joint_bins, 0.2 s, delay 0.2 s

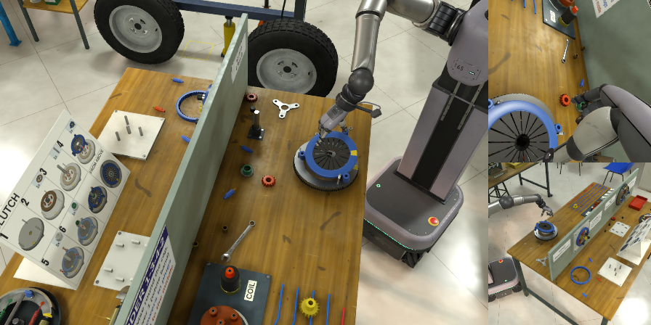R joints 126 30 37 86 96 52 -114, 596 -176 203, -16 -2 -99, 94 -30 -14, 61, tips 12 -11 103, 13 89 104, 5 37 63, -8 34 55. Torso joints 798. Base. Camera 1463 282 1244, -46 -43 -78, -69 73 0

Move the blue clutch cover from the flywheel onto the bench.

105 127 143 102 146 129 78 194 128 128 128 128 128 128 128 128 128 128 128 128 128 128 128 128
